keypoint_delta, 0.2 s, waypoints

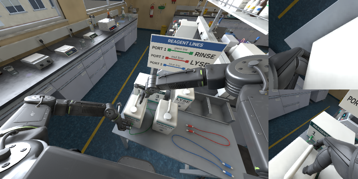R 48 505 353, -30 91 -28, 18 34 92, 62, tips 13 0 104, 20 75 106, 5 75 105, -8 34 56, -18 33 50. L -25 633 217, 91 36 -22, 39 -91 12, 8, tips 12 -31 104, 22 -51 107, 5 -51 107, -9 -37 47, -18 -35 42. Base. Camera 687, 0 75 66, 100 0 0

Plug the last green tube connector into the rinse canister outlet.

R499499497502505514497495486t500499501i500493500m500499500r500500500l500500500 L500500498497508500504493502t503481492i496514495m500513494r500500500l501501501 B500500500
